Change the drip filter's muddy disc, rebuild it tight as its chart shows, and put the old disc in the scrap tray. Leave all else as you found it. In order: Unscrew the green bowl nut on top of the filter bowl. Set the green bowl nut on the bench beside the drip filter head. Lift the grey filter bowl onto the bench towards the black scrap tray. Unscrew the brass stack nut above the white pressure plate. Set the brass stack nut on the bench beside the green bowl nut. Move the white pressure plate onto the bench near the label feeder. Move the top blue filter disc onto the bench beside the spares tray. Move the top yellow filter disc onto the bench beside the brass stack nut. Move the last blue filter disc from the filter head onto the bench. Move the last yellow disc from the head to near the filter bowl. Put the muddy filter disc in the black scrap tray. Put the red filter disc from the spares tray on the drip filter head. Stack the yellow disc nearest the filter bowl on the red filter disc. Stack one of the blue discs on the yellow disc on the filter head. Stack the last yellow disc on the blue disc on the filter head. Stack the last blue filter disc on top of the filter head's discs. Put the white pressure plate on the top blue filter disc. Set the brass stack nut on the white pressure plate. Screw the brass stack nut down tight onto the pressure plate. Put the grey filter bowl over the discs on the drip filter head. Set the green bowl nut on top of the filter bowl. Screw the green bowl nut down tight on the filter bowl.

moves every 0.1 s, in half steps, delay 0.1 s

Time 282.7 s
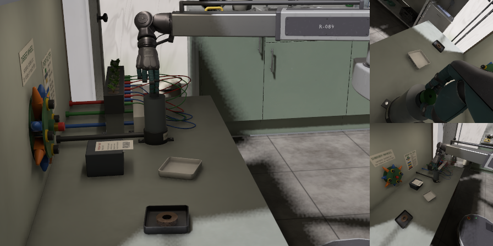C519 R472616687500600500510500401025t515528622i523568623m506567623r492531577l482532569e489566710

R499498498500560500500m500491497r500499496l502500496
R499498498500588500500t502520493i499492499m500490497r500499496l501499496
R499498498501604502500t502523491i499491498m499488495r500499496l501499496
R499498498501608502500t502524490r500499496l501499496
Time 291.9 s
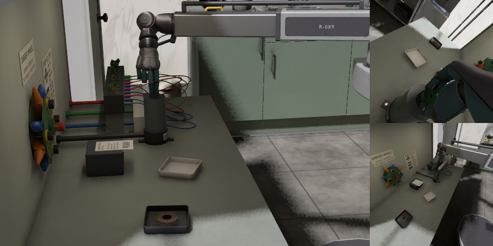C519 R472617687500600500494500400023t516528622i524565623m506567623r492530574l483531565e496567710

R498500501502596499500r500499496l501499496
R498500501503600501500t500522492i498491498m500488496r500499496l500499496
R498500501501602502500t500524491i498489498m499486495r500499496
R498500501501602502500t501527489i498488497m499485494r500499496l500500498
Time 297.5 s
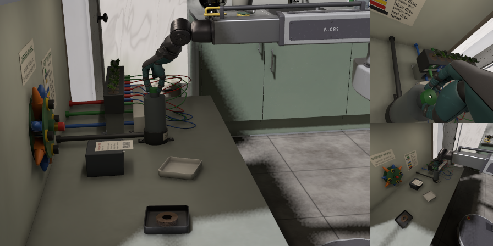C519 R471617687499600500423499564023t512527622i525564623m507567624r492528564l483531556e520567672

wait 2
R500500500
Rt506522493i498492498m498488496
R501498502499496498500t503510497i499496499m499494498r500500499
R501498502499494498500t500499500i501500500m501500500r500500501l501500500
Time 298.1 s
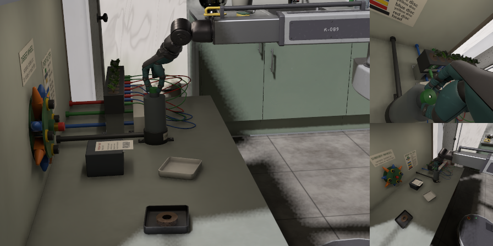C519 R471617687499600501421499561023t514527622i524564623m507566623r492528564l483531556e521567673

R501498502i500501500m501500500r499500500l500500499
R501498502498498501500t500499500m500501500r500500499l499500500
Rt500499500r500500499l500500501
Rt500498500i500501500m500502499l500500501
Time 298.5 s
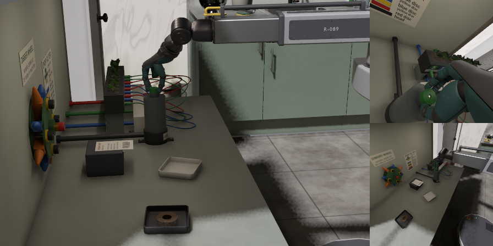C519 R472617687500600500419500558027t514525622i525566623m507568624r492528564l483531556e521567674

Rt500495500i500506500m500506499r500500502l501500502
R500496500t500499500i499503500m500502500r500500503l500500502
R500484500t501497500i499505500m500504500l500501504
R502466499t501495500i499506500m500505500r499502506l500500506
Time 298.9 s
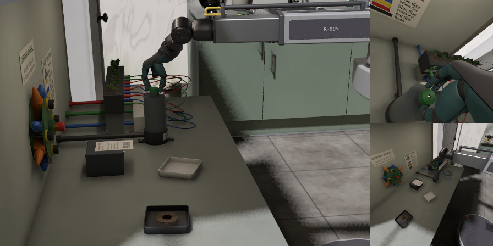C519 R472616687500600500419500558034t514522622i524570623m507572623r492528566l483531558e521566674

R509448500t501492500i500509500m499509500r499502506l500501509
R521434498t500490500i500511500m499510500r499501505l500500506
R545422496t500489500i500511500m499511500r500501503
R568416493t500488500i500511500m500511500r500501503l500501502
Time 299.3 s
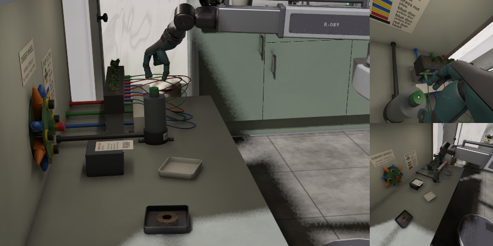C519 R475604687499600500419500558052t515514622i524581623m506581623r491530573l482532565e524557674

R583418492t500488500i500511499m500511500r500501503l500501502
R587424491501500497500t500488500i500511498m500511500r500501503l500501502
R578438491t500489500i500511498m500511500l500500502
R565456492t500489500i500510497m500511500l500500504
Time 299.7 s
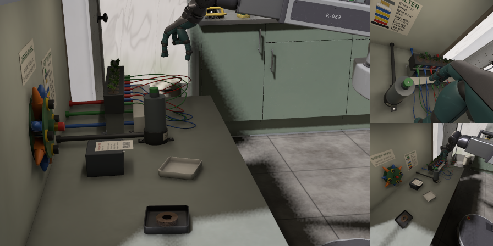C519 R495585685500600500419500558084t515498622i524596621m506597623r492531577l482532568e544540672

R549478496i500507498m500508500r500500501l500500503
R537496498
R520508499m500502499
R507514501
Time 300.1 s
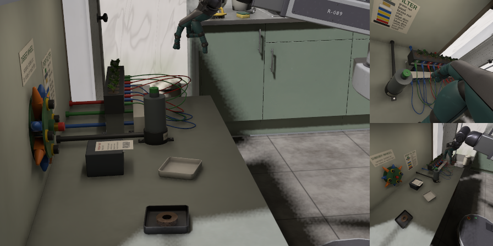C519 R504582684500600500419500558093t515490622i524603619m506604623r492531578l482532570e552538671

R500510500i500501500
hold
hold
hold
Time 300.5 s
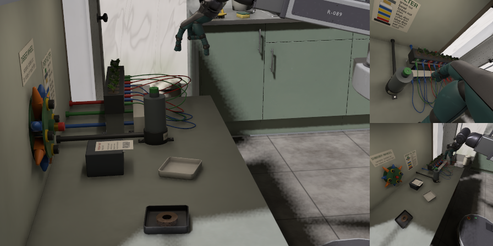C519 R504584684500600500419500558093t515490622i524603619m506605623r492531578l482532570e553539671

hold
hold
R498502501
hold
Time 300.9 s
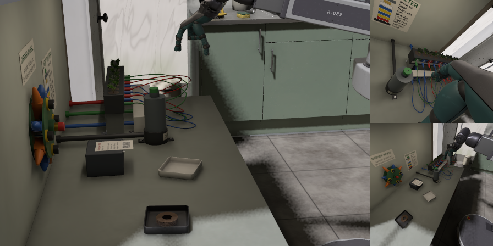C519 R504584684500600500419500558093t515490622i524604619m506605623r492531578l482532570e553539671

hold
hold
hold
hold
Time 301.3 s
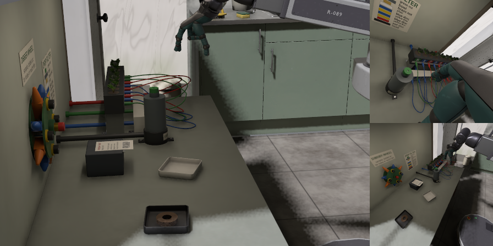C519 R504584684500600500419500558093t515490622i524604619m506605623r492531578l482532570e553540671

done
